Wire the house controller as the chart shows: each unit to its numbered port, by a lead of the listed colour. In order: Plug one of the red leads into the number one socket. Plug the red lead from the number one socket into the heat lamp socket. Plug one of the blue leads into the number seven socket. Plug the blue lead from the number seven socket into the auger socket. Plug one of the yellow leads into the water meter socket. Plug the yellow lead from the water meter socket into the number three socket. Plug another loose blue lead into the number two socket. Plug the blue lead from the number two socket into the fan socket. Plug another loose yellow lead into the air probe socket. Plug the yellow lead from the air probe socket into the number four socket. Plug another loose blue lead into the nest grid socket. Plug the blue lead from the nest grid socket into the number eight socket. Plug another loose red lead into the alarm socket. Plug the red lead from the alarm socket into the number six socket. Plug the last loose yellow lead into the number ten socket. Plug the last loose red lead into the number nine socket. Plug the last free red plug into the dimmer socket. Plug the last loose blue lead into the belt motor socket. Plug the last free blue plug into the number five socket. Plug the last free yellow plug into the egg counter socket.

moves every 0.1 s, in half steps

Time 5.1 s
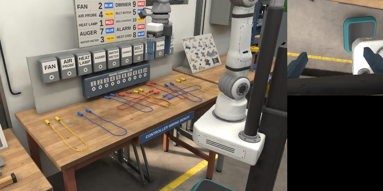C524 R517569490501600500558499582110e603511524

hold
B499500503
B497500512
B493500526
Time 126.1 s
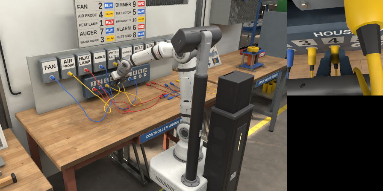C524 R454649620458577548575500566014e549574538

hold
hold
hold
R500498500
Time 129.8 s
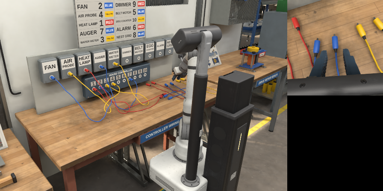C524 R556656665471577557590500545030e564575546

R493518514
R488536529
R484546537
R486538531
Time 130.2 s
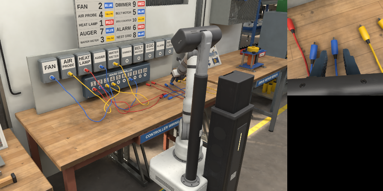C524 R554663670471577557590500545030e564576552

R485530525
R489526521
R493520516
R495516512
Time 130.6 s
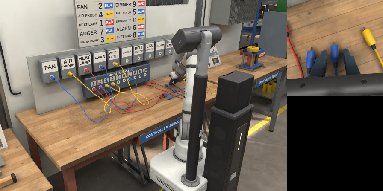C524 R552668674471577557590500544030e564578559

hold
R498502502
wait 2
R500500500500500500470
hold
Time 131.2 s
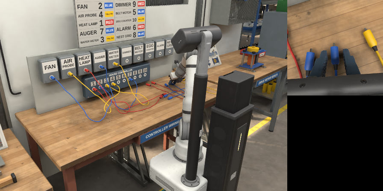C524 R551669675471577557590500545030e564578560

hold
hold
hold
hold
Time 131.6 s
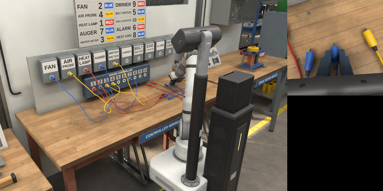C524 R551669675471577557590500545014e564578560

R504490492
R511476477
R520452467
R524434465
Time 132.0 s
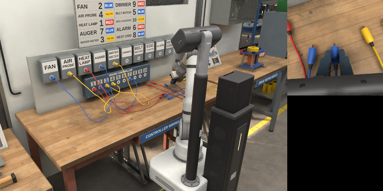C524 R553664671471577557590500545014e564577555

R525418483498496500500
R521410509498488500500
R516410537498484500500
R507414556500484500500
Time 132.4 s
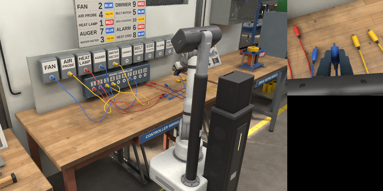C524 R557647672468578554586501550014e565576551

R504418566502484500500
R504422570502484502500
R504422570500484502500
R502424568500482500500
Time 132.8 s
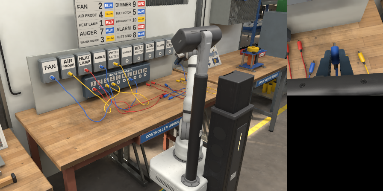C524 R558631685461577550580501560014e567580564

R498432564502484500500
R493444558502488502500
R487460549
R482478541
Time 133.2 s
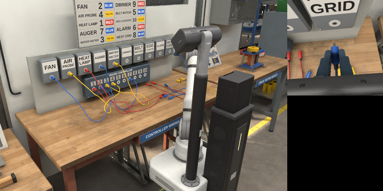C524 R557619697457577547575501566014e569587578

R483490527
hold
hold
hold
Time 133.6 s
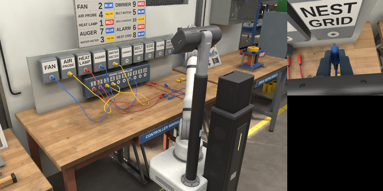C524 R555618701457577547575501566014e569589582

hold
hold
hold
R498498502
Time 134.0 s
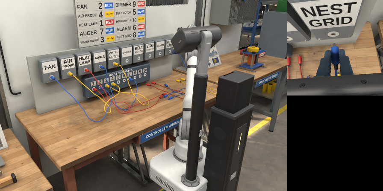C524 R555618701457577547575501566014e569589582

R494496504
R492496506
R492496506
R492496508
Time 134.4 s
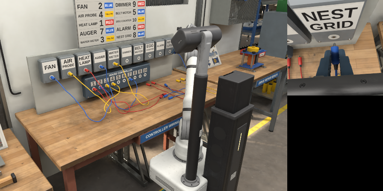C524 R554617702457577547575501566014e568589583

R492498508
R492500508
R492500508
R490498509
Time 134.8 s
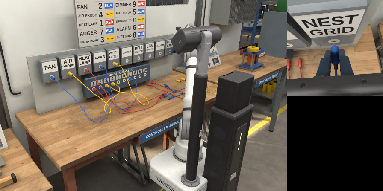C524 R553617703457577547575501566014e568591585

R490498509
R492498508
R491500511
R491500511
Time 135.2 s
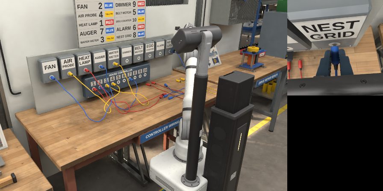C524 R552617705457577547575501566014e568592587

R491500513
R491500513
R491500511
hold
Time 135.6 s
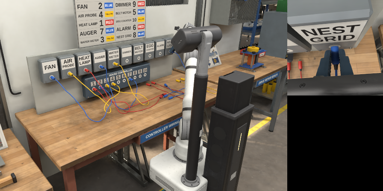C524 R551617706457578547575501566014e567593588

hold
R498500502
R502500498
hold
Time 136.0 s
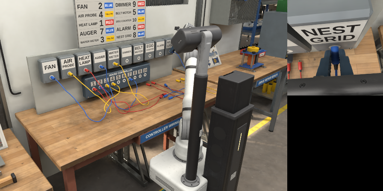C524 R551617706457577548575501566014e567592587

hold
R502498498500500498515
hold
hold
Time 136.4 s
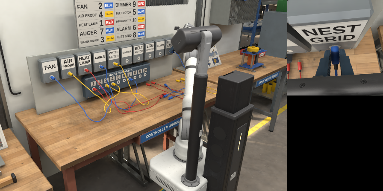C524 R551617705458577548575501566020e567592587

hold
hold
hold
R502498498
R509486485
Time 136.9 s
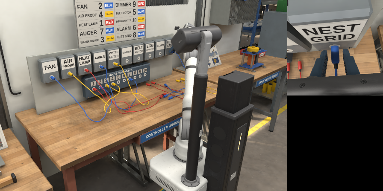C524 R551617705458577548575501566029e567592587

R518472469
R521476445500502500500
R514496427500508498500
R503520414500516498500
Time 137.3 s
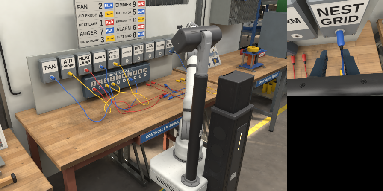C524 R554614693460577549577500563029e568585576

R497538410500524500500
R495550410500526500500
R493554408500524500500
R491556408498522500500
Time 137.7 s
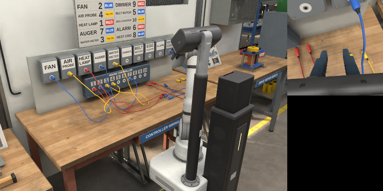C524 R553624675468577556587500549029e564576552

R491560408498522500500
R489562412498524500500
R487564417498524500500
R480570433498520498500
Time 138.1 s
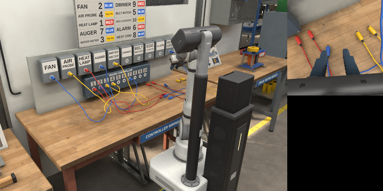C524 R551637658478577560594500534029e562573533

R475578453500516498500
R471578482
R472572502
R475560515
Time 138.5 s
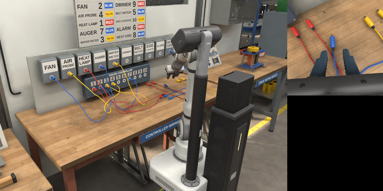C524 R545652654482577561596499529029e562573531

R479546517
R489524513
hold
hold
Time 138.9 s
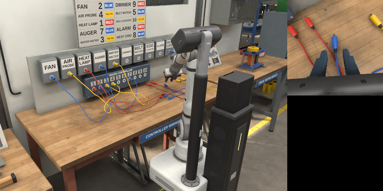C524 R543656656482577561596499529029e561573536

R500498500
hold
R496508508
R493526522500500502500
R490540535
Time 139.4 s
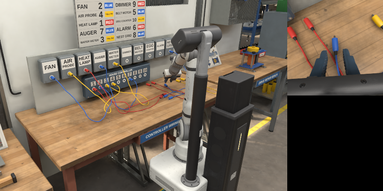C524 R543659659481577561596500529029e561574539

R490540537
R490534531500500500500
R491528525
R495524518
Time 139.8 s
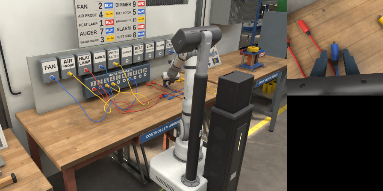C524 R541666665481577561596500529029e560575548

R495518514
R497512510
hold
hold
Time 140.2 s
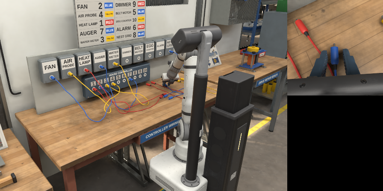C524 R540668667481577561596500529029e559576551

R500504500500500500470
hold
hold
hold
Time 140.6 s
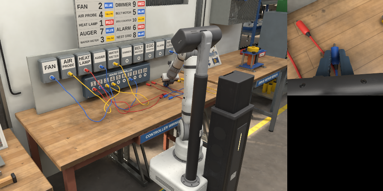C524 R540668667481577561596501529015e559576551

hold
hold
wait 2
R505486484
R508468465498500498500
